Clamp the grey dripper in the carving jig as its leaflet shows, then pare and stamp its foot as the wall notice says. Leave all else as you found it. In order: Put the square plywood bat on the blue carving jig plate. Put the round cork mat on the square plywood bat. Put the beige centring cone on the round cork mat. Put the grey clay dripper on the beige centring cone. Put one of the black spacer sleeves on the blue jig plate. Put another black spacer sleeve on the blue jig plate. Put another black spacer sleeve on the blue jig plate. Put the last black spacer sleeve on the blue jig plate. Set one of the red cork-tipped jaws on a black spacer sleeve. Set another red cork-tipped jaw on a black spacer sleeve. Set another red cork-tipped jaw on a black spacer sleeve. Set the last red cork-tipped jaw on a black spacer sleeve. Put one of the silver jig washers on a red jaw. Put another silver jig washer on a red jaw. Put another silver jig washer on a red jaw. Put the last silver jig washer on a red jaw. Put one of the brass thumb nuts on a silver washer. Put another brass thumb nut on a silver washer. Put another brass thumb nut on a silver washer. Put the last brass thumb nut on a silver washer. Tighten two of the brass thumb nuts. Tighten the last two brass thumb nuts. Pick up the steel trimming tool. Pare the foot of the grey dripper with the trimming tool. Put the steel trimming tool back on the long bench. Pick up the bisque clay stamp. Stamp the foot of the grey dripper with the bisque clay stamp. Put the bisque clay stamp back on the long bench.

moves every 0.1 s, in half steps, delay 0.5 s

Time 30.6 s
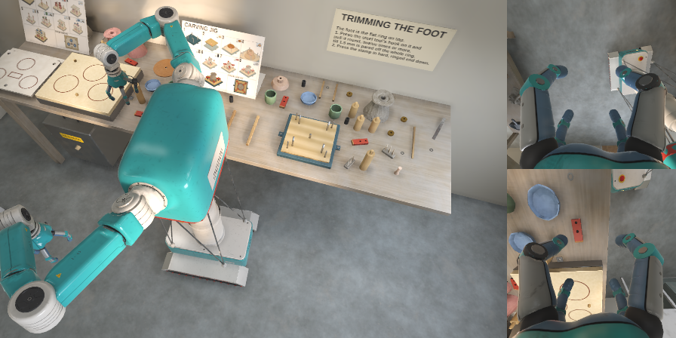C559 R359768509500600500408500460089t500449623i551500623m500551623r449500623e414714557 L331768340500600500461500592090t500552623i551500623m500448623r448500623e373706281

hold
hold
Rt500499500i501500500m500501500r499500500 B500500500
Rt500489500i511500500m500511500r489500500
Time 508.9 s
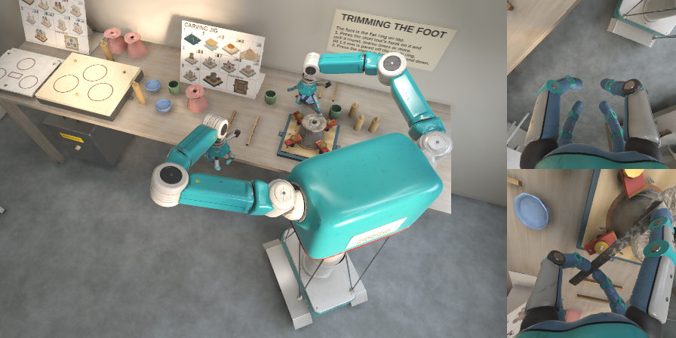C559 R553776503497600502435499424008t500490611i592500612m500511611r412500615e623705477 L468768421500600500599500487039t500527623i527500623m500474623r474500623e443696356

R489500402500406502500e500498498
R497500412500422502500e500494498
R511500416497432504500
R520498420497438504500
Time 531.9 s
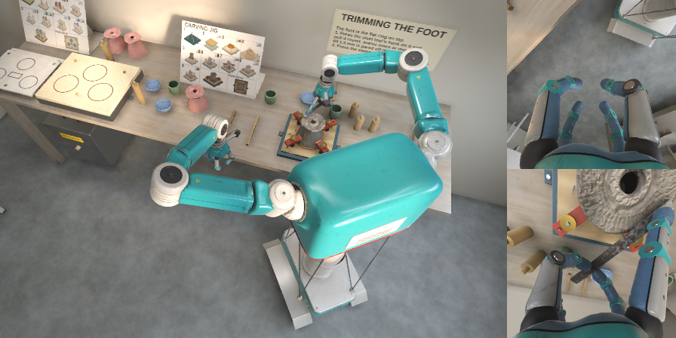C559 R580776499503600501452500588008t500490611i594500611m500511612r412500615e646702480 L468768421500600500599500487039t500527623i527500623m500474623r474500623e443696356

R497500405499606496500e479472492
R487502412497592495500e467476493
R485500423496576497500e465476493
R486500440496556497500e463478492
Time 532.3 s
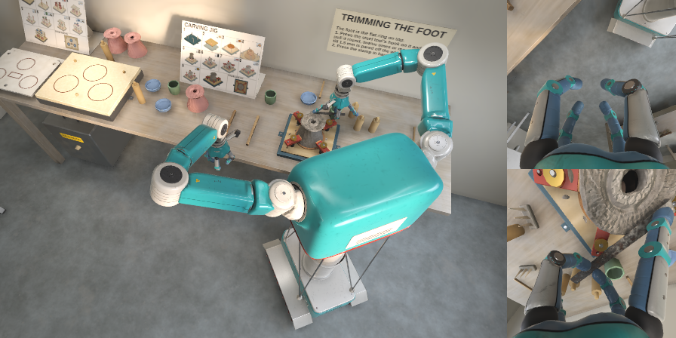C559 R590776484503600499521500598008t500490611i593500611m500511612r411500615e655697478 L468768421500600500599500487039t500527623i527500623m500474623r474500623e443696356

R483502452496540497500e442446474
R482502458495534497500e407400436
R485500462496532497500e395390414
R488496469498526498500e419426427
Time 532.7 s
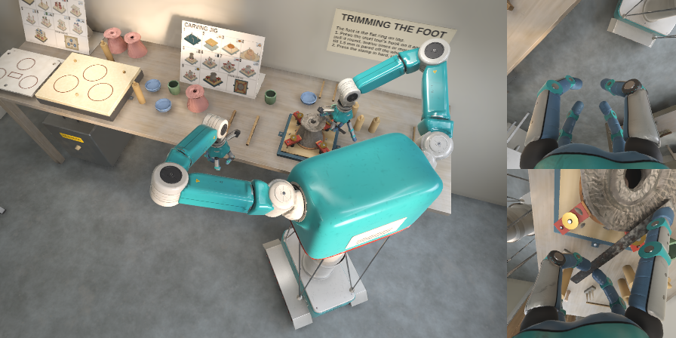C559 R588776466502600497579500561008t500490611i594500611m500511612r411500615e652690476 L468768421500600500599500487039t500527623i527500623m500474623r474500623e443696356

R489492471496516497500e447458449
R493486476e474476468
R494480480498502500500e492482480
Re500490490
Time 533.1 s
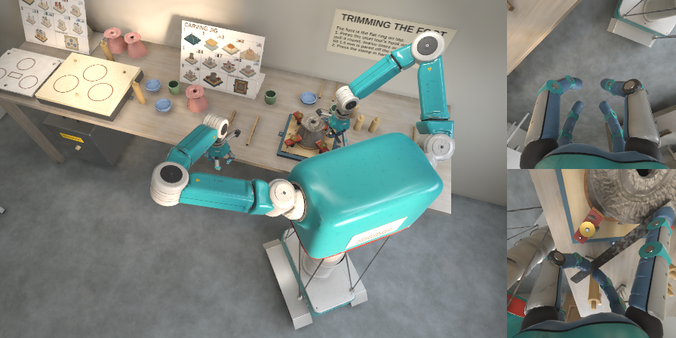C559 R584776456501600496594500534008t500490611i594500611m500511612r411500615e640677468 L468768421500600500599500487039t500527623i527500623m500474623r474500623e443696356

hold
R500496500
hold
R494496499
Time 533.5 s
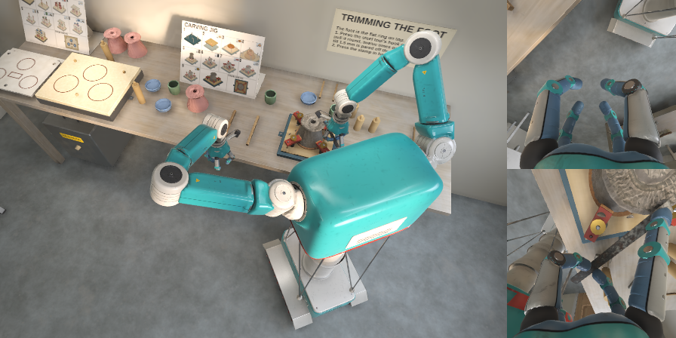C559 R581774451502600495597500525008t500490611i592500612m500511612r411500615e627665455 L468768421500600500599500487039t500527623i527500623m500474623r474500623e443696356

R453496509
R404496521
R391500525
R408506520
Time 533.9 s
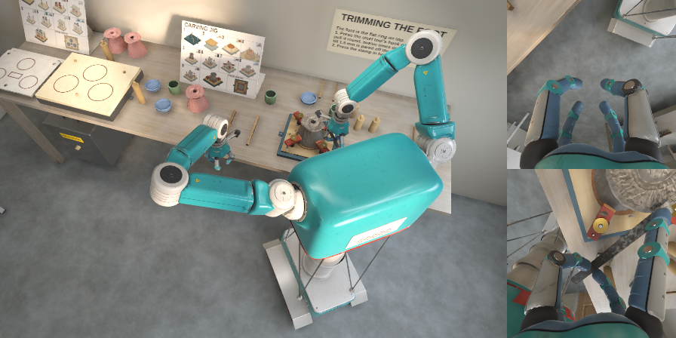C559 R581773450501600495597500524008t500490611i592500612m500511612r411500615e627663454 L468768421500600500599500487039t500527623i527500623m500474623r474500623e443696356

R446508505
R480510490
R500510478502496500500
R512510472502490500500
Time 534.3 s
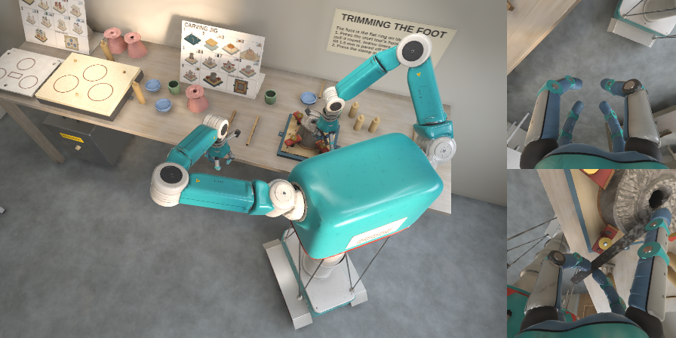C559 R565773453502600494597500524008t500490611i592500612m500511612r411500615e618670456 L468768421500600500599500487039t500527623i527500623m500474623r474500623e443696356

R537506471500470500500
R562504474498448500500t500503498m500493495e535486509
R581502484496438499500e551488519
R588502497496434499500e564494527
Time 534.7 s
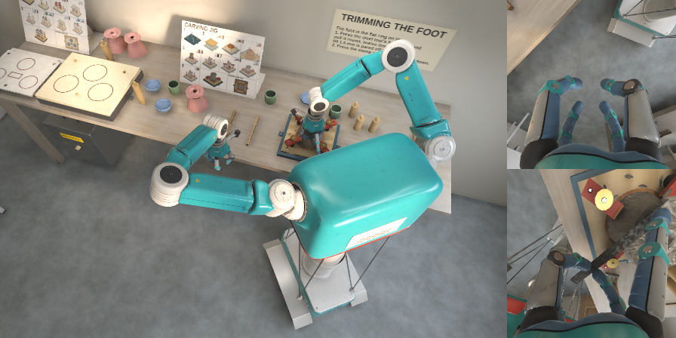C559 R558775453502600495597500525008t500490611i592500612m500511612r411500615e612674456 L468768421500600500599500487039t500527623i527500623m500474623r474500623e443696356

R595502523496418497500e587508542
R600502549496400497500e606520550
R595502574496390497500e616534552
R580502590498388498500e615546548
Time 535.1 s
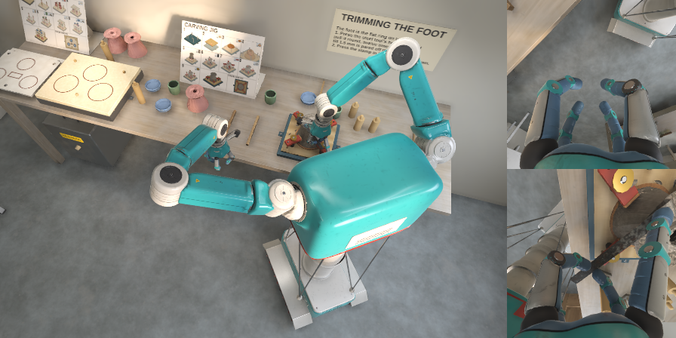C559 R569776448502600497584500554008t500490611i593500611m500511612r411500614e618670456 L468768421500600500599500487039t500527623i527500623m500474623r474500623e443696356

R556502605498388498500e610574551
R534502615501390496500e598602552
R510502620503392496500e568614548
R490500618503392496500e532610541
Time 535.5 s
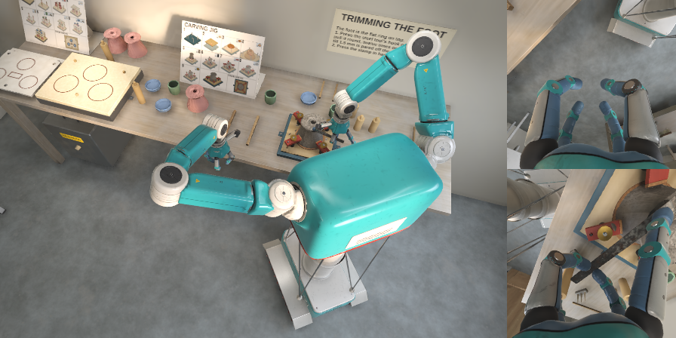C559 R585776456503600499540500591008t500490611i593500611m500511611r411500614e632670462 L468768421500600500599500487039t500527623i527500623m500474623r474500623e443696356

R467500612503394496500e487584532
R448502606503396496500
R427500591505394497500
R409500578505390497500
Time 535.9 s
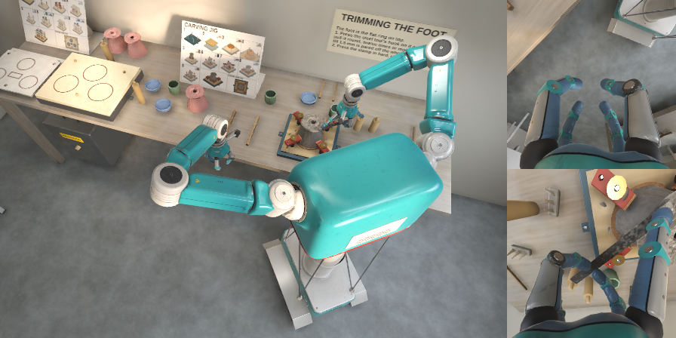C559 R595776482502600502453499588008t500489612i593500611m500511611r411500614e659691475 L468768421500600500599500487039t500527623i527500623m500474623r474500623e443696356

R393502556504390499500e391534505
R383500534504390499500e385530493
R380500508506390501500e385528485
R381500484506388501500
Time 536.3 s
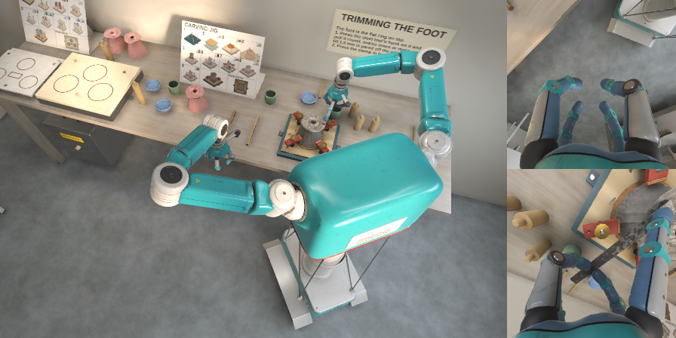C559 R584776503501600503405500530008t500490612i593500611m500511611r411500614e651705480 L468768421500600500599500487039t500527623i527500623m500474623r474500623e443696356

R386498461506388501500
R394500440506390501500
R413500417504390503500e436508473
R428500400502388502500e458502477
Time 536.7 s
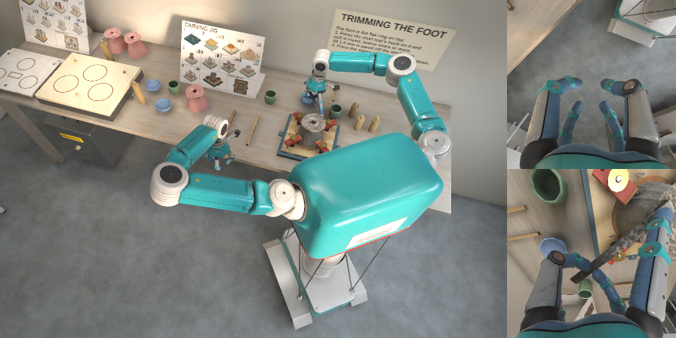C559 R563776510498600502408499461008t500490611i593500611m500511611r411500614e633710481 L468768421500600500599500487039t500527623i527500623m500474623r474500623e443696356

R451500388501388504500e478496489
R473500380502390502500e496492497
R492498386501402504500
R506500399499420504500
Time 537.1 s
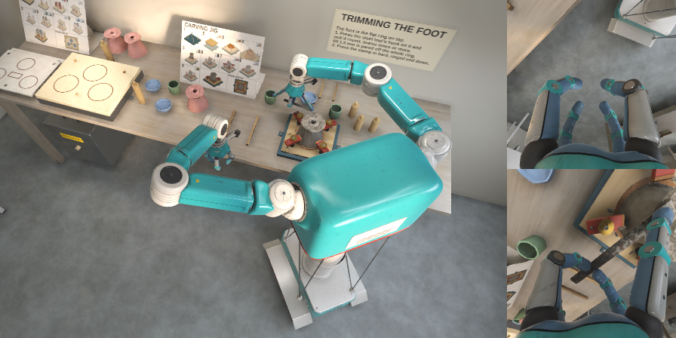C559 R539776498497600500474499403008t500490612i593500611m500511611r411500614e609716473 L468768421500600500599500487039t500527623i527500623m500474623r474500623e443696356

R518500410498434502500
R528500412498438502500
R531496427498452502500e520494510
R527492448498474502500e517490507
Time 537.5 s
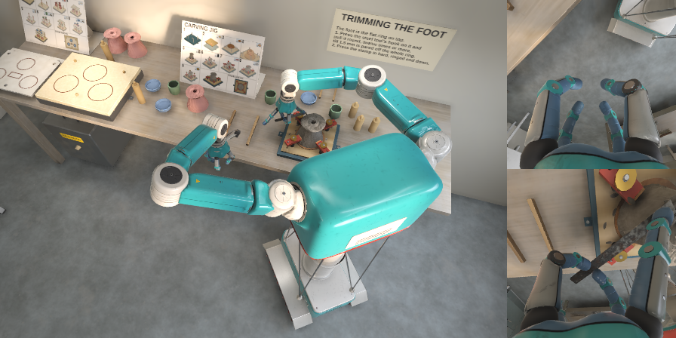C559 R532776476497600498543500410008t500489612i593500611m500511611r411500614e606715471 L468768421500600500599500487039t500527623i527500623m500474623r474500623e443696356

R517486467e511490504
R510482482498498500500e506488501
R506482491498500500500e506490501
Rt500504497m500494497
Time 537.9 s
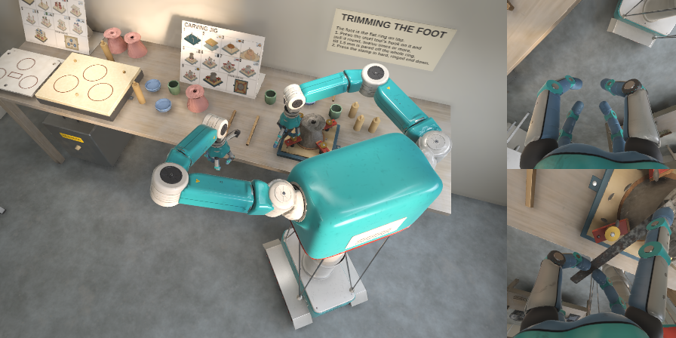C559 R537776456497600497583500444008t500489612i593500611m500511611r411500614e609713472 L468768421500600500599500487039t500527623i527500623m500474623r474500623e443696356

hold
hold
R542496515
R582494529
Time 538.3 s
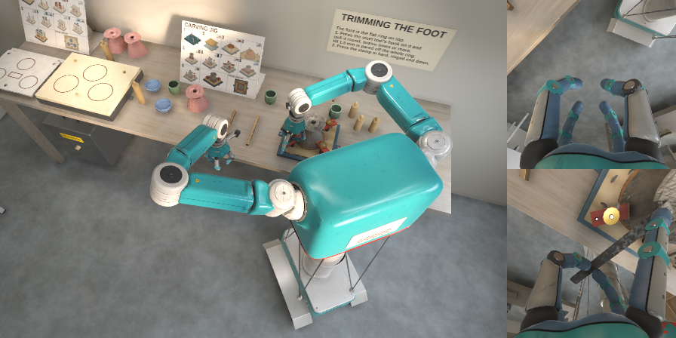C559 R539773452497600496585500448008t500489612i592500612m500511611r411500614e610711473 L468768421500600500599500487039t500527623i527500623m500474623r474500623e443696356

R591498533
R573504525
R539510508
R516510493
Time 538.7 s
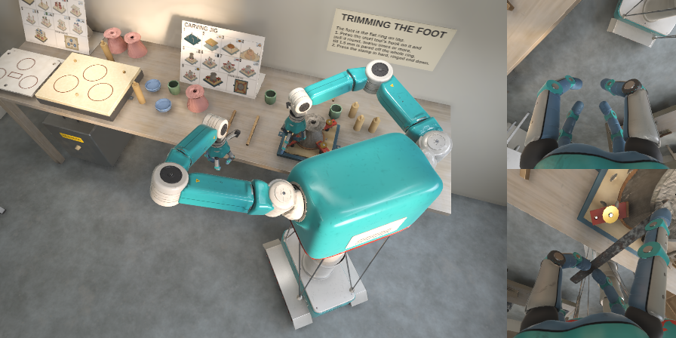C559 R540773452497600495585500447008t500489612i592500612m500511612r411500614e610711473 L468768421500600500599500487039t500527623i527500623m500474623r474500623e443696356

R503512484500504500500
R493510484500512500500
R475506491500532500500e475496493
R457504502498552500500e460494488
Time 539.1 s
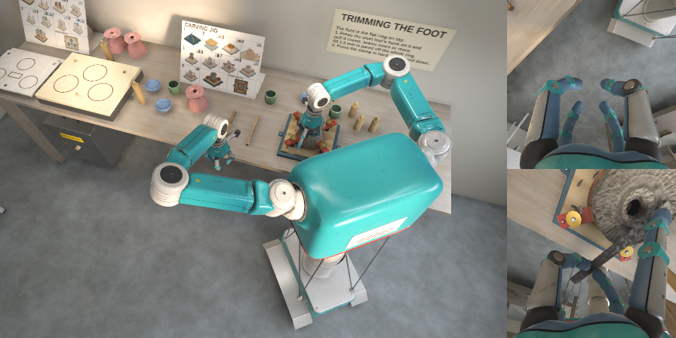C559 R557774458497600496585500447008t500489612i592500612m500511612r410500614e628711480 L468768421500600500599500487039t500527623i527500623m500474623r474500623e443696356

R445502511498564500500
R443500521498570502500
R442500545497584504500
R443500570499600504500
